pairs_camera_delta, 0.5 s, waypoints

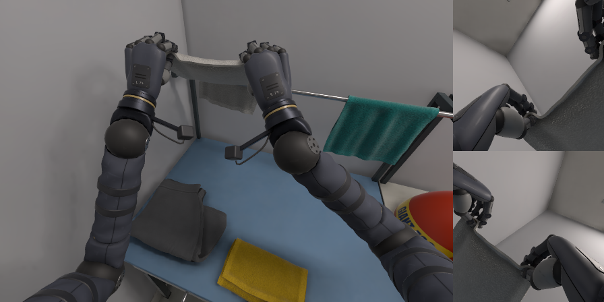R 45 -189 413, -13 -63 77, -30 -71 -63, 0, tips 16 41 124, 22 53 126, 5 51 125, -13 47 122, -27 49 109. L -127 -220 441, 13 -63 77, -14 75 64, 0, tips 16 -43 123, 24 -55 125, 5 -53 124, -12 -49 121, -28 -51 109. Base. Head 0 42. Camera 1493, 0 -74 -67

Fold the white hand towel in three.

R: position x=+24 y=-40 z=-41 rotation rx=-1.1 ry=+0.8 rz=+2.1 thumb thumb_x=+3 thumb_y=+32 thumb_z=-17 index index_x=-3 index_y=-19 index_z=-9 middle middle_x=+0 middle_y=-9 middle_z=-6 ring ring_x=+0 ring_y=+0 ring_z=+0 | L: position x=+23 y=-34 z=-46 rotation rx=-0.6 ry=-0.2 rz=+2.4 grip=+1 thumb thumb_x=+3 thumb_y=-29 thumb_z=-16 index index_x=-5 index_y=+19 index_z=-9 middle middle_x=+0 middle_y=+7 middle_z=-4 ring ring_x=+0 ring_y=+0 ring_z=+0 little little_x=+0 little_y=+0 little_z=+0 | base forward=+0 left=+0 turn_left=+0.0
